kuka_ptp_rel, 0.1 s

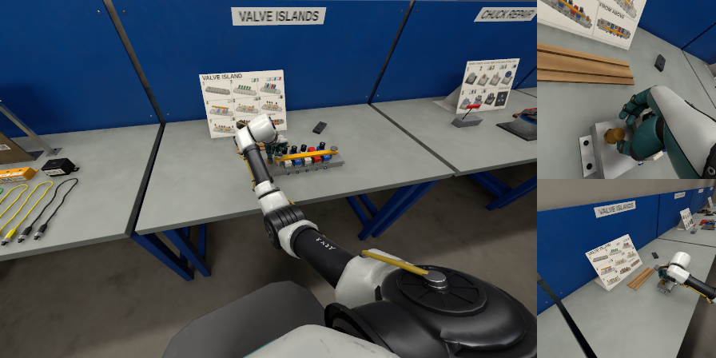R joints 46 -2 69 -31 -88 46, 625 -291 65, 0 -1 -100, 64 -77 1, 29, tips 8 21 124, 23 66 125, 6 64 125, -9 39 64, -21 39 60. Torso joints 332. Base. Head -23 46. Camera 82 -33 572, 61 -27 -74, -39 -92 2

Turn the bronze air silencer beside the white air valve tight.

PTP_REL {A1 -0.05, A2 -0.99, A3 0.10, A4 -0.97, A5 -0.22, A6 0.29}
GRIP(16.4)
SET_thumb({thumb_x 1.0, thumb_y 1.5, thumb_z 0.2})
SET_ring({ring_x -0.2, ring_y 0.6, ring_z 1.4})
